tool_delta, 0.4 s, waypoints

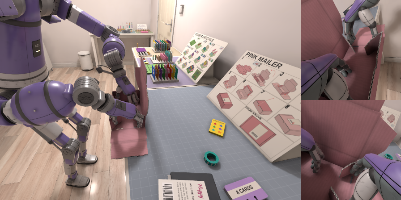R -85 395 423, -3 97 25, 99 0 11, 76, tips 12 2 124, 20 92 125, 4 93 125, -13 94 121. L -120 411 563, -16 99 0, -80 -13 58, 76, tips 15 -1 124, 21 -93 125, 4 -90 124, -13 -93 122. Base. Camera 1214, 2 56 83, 100 -3 0

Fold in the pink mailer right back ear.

R510501504500505500501t504499500i501502500m500500500r500501500 L500502514494501501513t500500500i500500500m502475500r501500500 B500500500
